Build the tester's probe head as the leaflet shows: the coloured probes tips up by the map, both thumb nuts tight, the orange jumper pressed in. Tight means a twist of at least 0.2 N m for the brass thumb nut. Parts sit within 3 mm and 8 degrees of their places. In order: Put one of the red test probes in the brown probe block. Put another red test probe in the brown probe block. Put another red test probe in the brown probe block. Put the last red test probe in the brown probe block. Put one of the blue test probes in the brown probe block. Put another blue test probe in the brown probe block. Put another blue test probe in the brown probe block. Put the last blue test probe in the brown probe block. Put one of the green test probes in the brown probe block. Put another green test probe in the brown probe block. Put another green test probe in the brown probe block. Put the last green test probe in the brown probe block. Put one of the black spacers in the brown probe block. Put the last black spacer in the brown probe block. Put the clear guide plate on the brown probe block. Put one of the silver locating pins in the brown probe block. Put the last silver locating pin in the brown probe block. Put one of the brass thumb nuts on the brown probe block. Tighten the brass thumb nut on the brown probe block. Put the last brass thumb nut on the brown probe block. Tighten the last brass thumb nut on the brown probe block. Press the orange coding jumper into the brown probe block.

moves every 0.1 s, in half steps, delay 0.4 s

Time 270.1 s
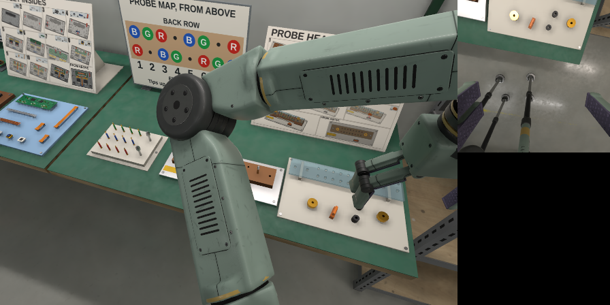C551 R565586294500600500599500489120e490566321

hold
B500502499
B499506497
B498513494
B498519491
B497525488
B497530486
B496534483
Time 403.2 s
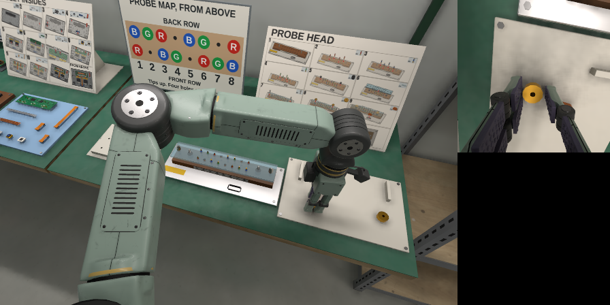C551 R554646327500600500513500599024e464578330

R500496500
R500480500
R496462503500498500500
R481454508500486500500
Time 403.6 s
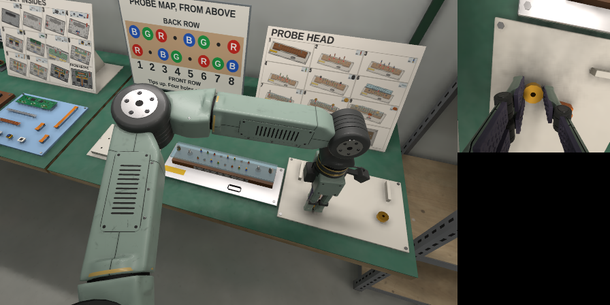C551 R554646327500600500513500599023e464578330

R464454514500472500500
R450456523500460500500
R440462527500452500500
R437468530500448500500
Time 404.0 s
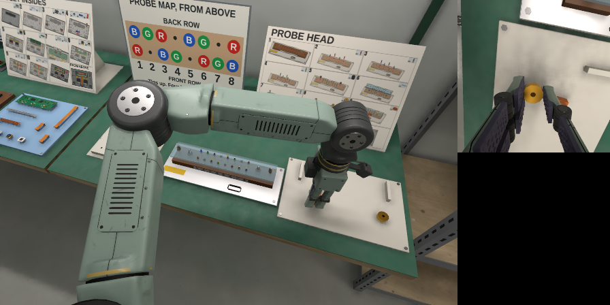C551 R553640328500600500508500600023e462574329

R434476528498448500500
R436486528498450500500e443496483
R437492530500448502500e447518491
R435498530500448502500e448518488
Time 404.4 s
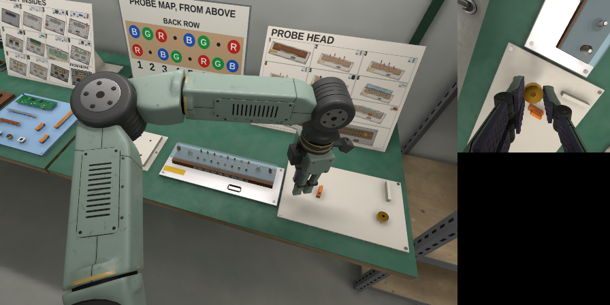C551 R540631334501600501474500597023e450568326

R436500528500450500500
R436500528500450500500
R436500528500448502500
R436500528498448502500
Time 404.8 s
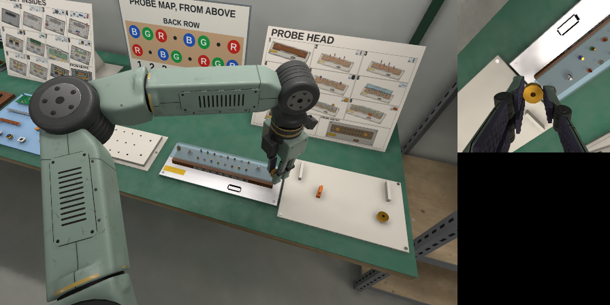C551 R526629340500600500439500579023e437570322

R434500528500448500500
R433498530500450500500
R435500530500450500500
R436500528500450500500e461520482
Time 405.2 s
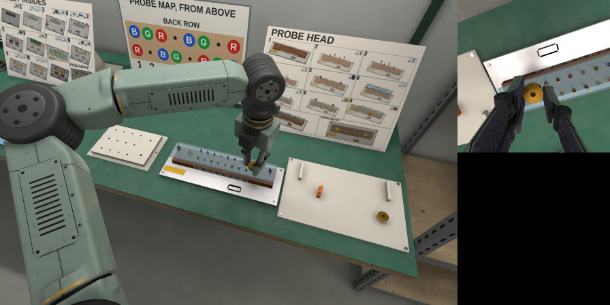C551 R512629346500600500413500550023e427568317

R436500528500450502500e462528484
R436500528500448502500e467512478
R436500528500448502500
R436500528500450500500
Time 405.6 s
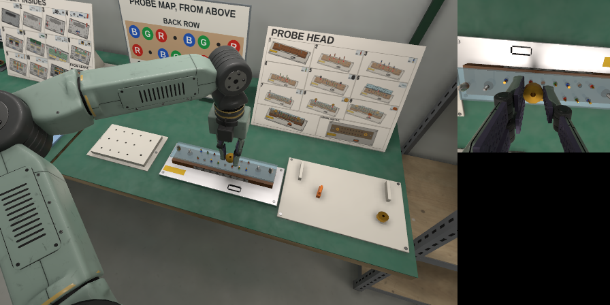C551 R498629352501600500401501513023e417569311

R438500527500452500500
R442500526500454500500
R448504523500458502500
R468514515500474502500
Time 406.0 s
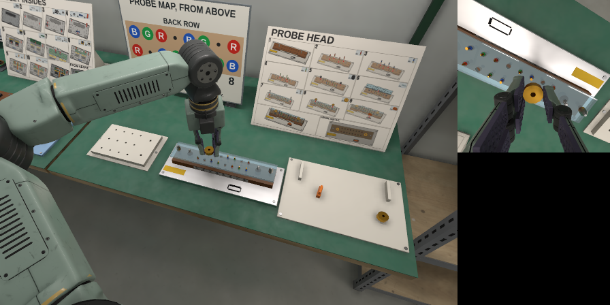C551 R484629358500600500403500474023e411570306

R483520508500488500500
R495514503500496500500
R498504500
hold
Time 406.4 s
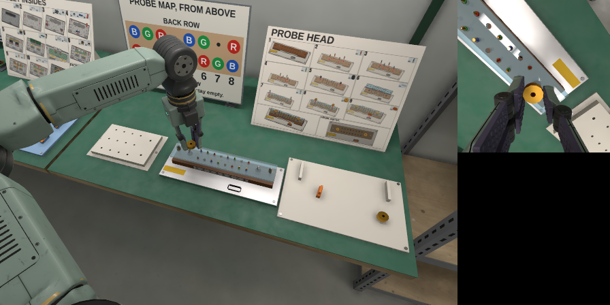C551 R473630363500600500415500448023e407569302

hold
R500500500
R500502500
R500504498
R500506498
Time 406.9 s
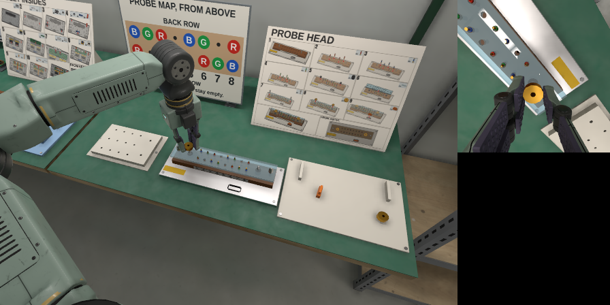C551 R472632364500600500416500446023e407570302

R500508500
R500508500
R500508500
R500508500
R500508500
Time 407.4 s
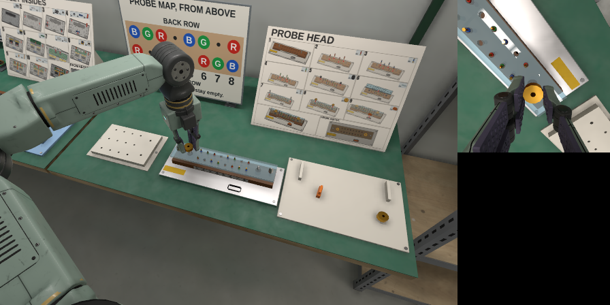C551 R472633363500600500416500446023e407570302

hold
hold
R500500500
hold
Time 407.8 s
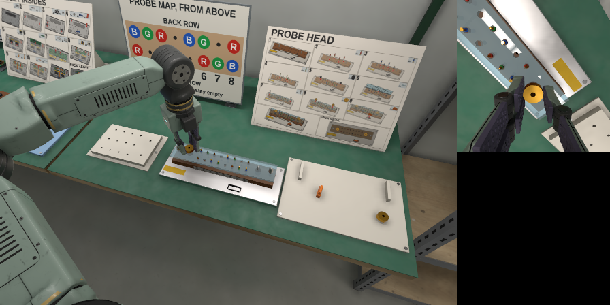C551 R473635363500600500416500446023e406571302

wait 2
R500502500500540500504
R498504500500582500500
R498504500500598500500
R500504498500600500500
R500504498500598500500
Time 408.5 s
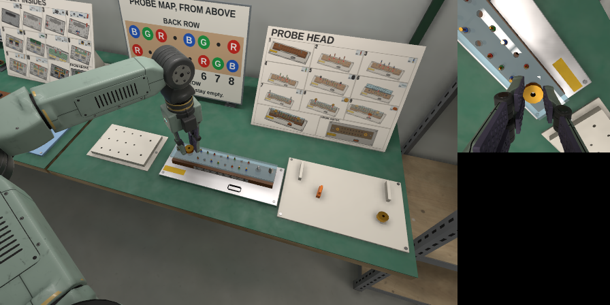C551 R473635363500600500410500456023e406572302

R500504498500598500500
R500504498498600500500
R500504498498600500500
R500502498500598502500
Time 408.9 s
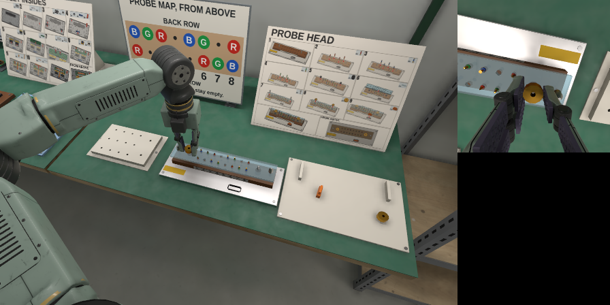C551 R472635364500600500404500527024e405576303

R500502498500600502500
R500502498498600500500
R498502498498598500500
R497502496498598500500
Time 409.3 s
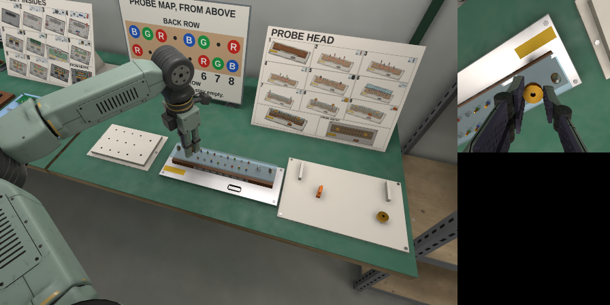C551 R473635364500600501449499586024e405580304

R497502496498584500514
R497502496498512500506
R500500498500434500500
R500496500500398500500e502484498
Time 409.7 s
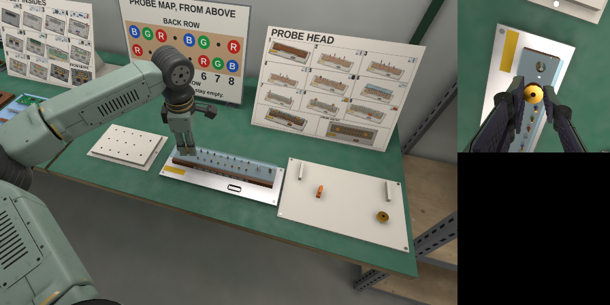C551 R473635364500600501520499598024e405584305

R500494500500390500500
R500494500500390500500
R500494500500386500500
R500498500500390500500
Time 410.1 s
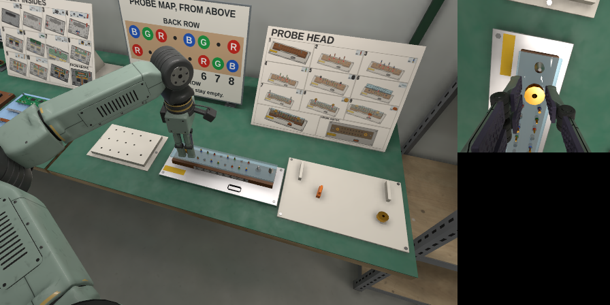C551 R472635363500600500491500600030e404583304

R500500500500388500500e504484499
R500500500500388500500
R500500500500390500500
R500500500500388500500
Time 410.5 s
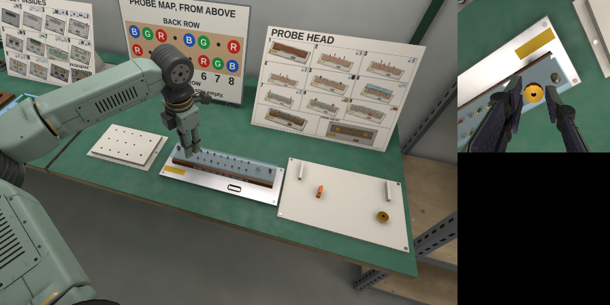C551 R472634363500600500421500561030e405577303

R500502500500390498500
R500504500500390498500
R500504500500388500500
R500504500500388500500e502492498
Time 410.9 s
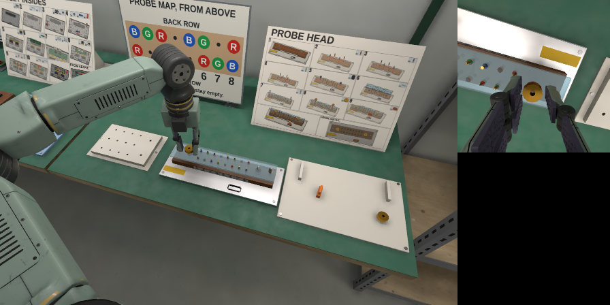C551 R472634363499600500402499482030e406573303

R500502500500390500500e498508500
R500502500500390500500
R500500500500404500488
R500498500500482500500
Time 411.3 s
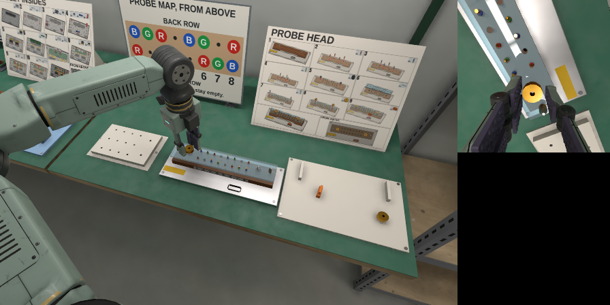C551 R472635363500600500448500415030e407569301

R500500500500566500500
R500500500500604500500
R500500498500610500500
R500500498500610500500e491536508
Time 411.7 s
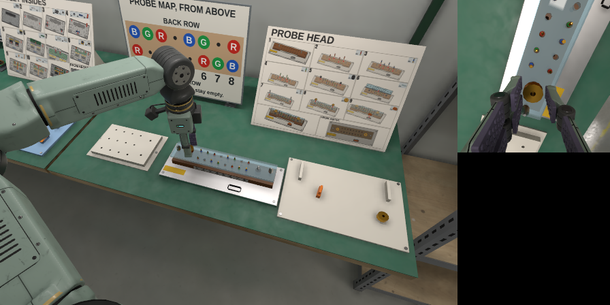C551 R472635363500600500499500400026e407567301

R500500498500612500493
R500500498500612500504
R499500496500612500500
R499500496500612502500
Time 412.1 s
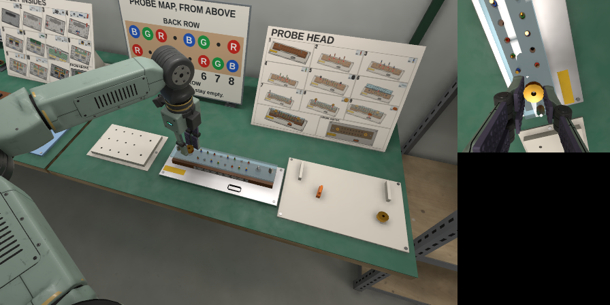C551 R473635364500600500428500431024e406573302

R497500496498612502500
R497500496498612502500
R497500496498610500500
R497500496498614500500
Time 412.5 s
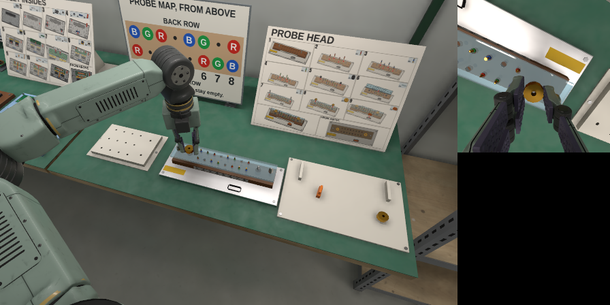C551 R473635364500600501400500507024e405579303

R497500496498612502500
R495500497498610502500
R495500497500612502500
R496500499500614502500
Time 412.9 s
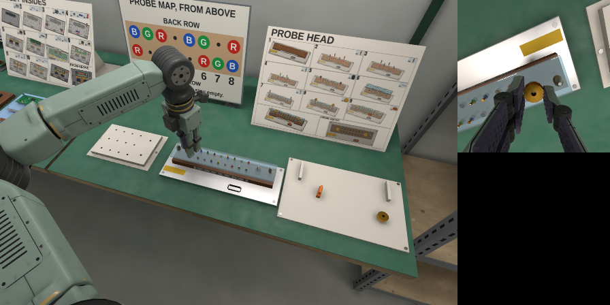C551 R473635364501600501439500579024e405583304

R496500499498596502514e498520502
R496500499498518500506
R496500499498436500500
R500498500500396500500
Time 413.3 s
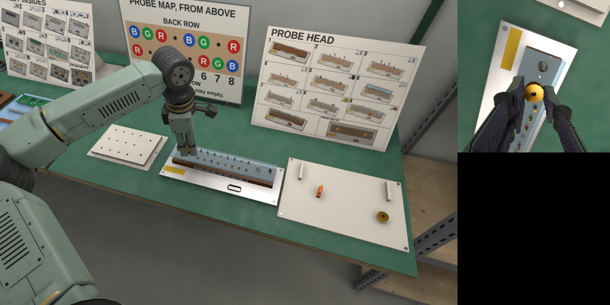C551 R473635364501600501518499598024e405586305

R500494500500388502500
R500494500500390500500
R500496500500388500500
R500498500500388500500
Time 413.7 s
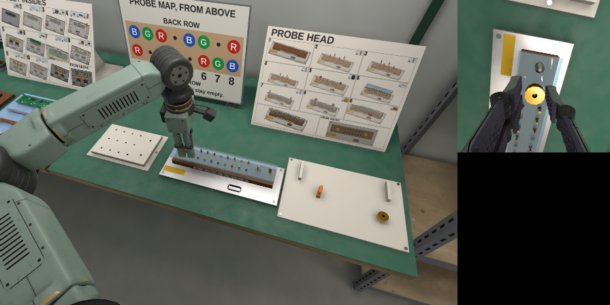C551 R472635363501600500491500600030e404586305

R500498500500388500500
R500498500500390500500
R500500500500388500500e501484496
R500502500500392500500
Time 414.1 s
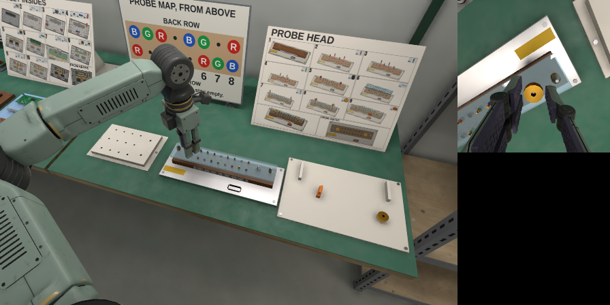C551 R472634363500600500420500560030e405581304

R500504500500390500500
R500502500500390500500
R500504500500388500500
R500504500500390500500
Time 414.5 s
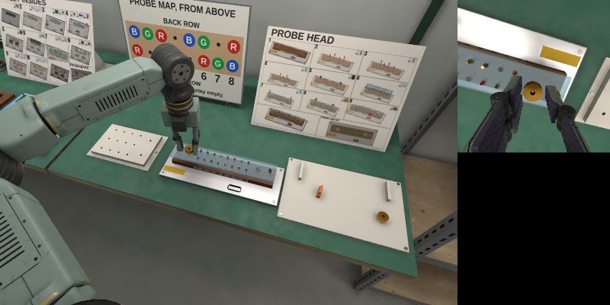C551 R472634363500600500402500482030e405577303

R500502500502390500500
R500500500502388500500e503478493
R500500500500396498500
R500500500500436498500
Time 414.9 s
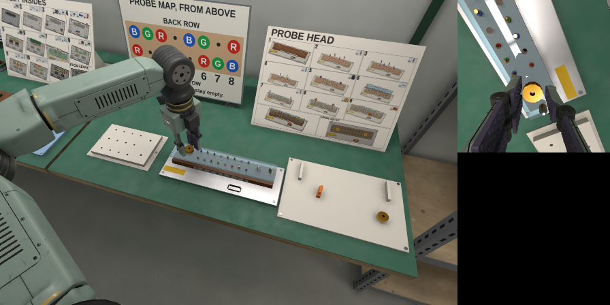C551 R472635363500600500447500415030e407571302

R500500500500478500500
hold
hold
R500500500500548500488
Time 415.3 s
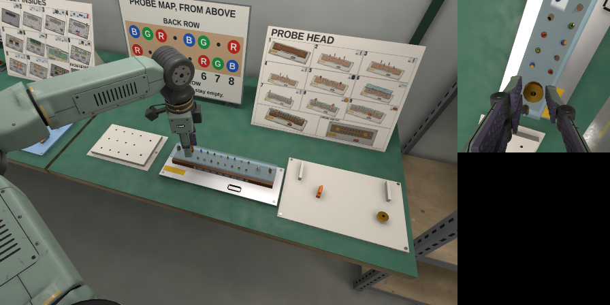C551 R472635363500600500514500401030e407567301

R500500500500594500500
R500500500500608500500
R498500500500610500500
R500500500500612500500
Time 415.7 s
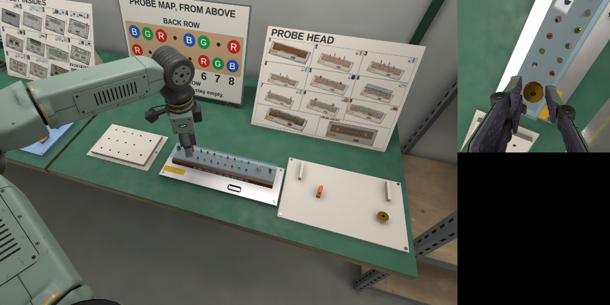C551 R473635363500600500501500400028e407567301

R500500498500612500493
R500500498500610500504
R500500498500612500500
R500500498500612500500
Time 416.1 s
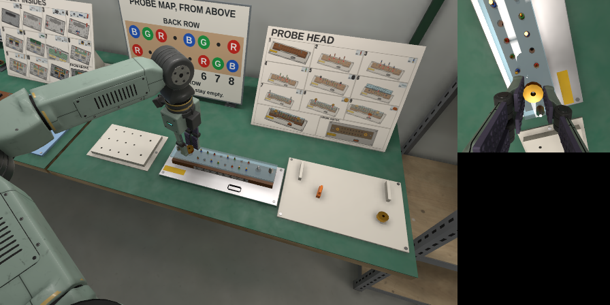C551 R472635364500600500428500431024e406573302

R500500498500610502500e497526505
R500500498500612502500
R500500498498612500500
R499500496498612500500
